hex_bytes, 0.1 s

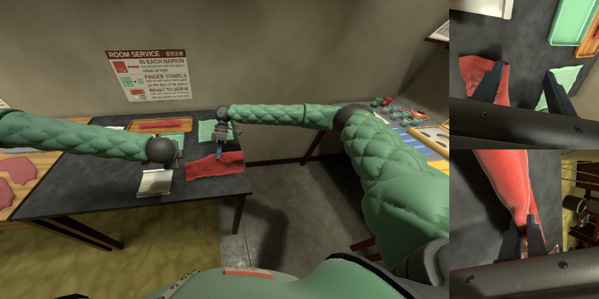R -26 559 490, -12 79 -60, 9 -60 -80, 9. L -208 511 440, -6 82 57, -9 -57 81, 54. Base. Head -7 46. Camera 1434, 1 72 69, 100 -1 0

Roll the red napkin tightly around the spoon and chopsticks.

7FD7DA7E077F7DF81BF44800800800800800800822800800800800800
